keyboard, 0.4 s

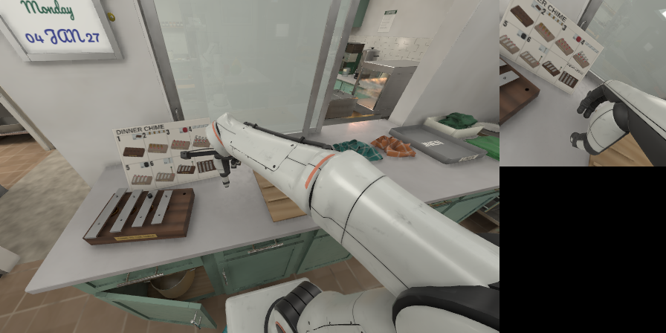R -96 451 485, 1 100 1, -19 -1 98, 48, tips 22 32 177, 33 101 178, 9 101 178, -14 57 94, -31 56 84. Base. Camera 1563, 0 64 77, 100 0 0

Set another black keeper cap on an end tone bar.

> d94 w2 e12
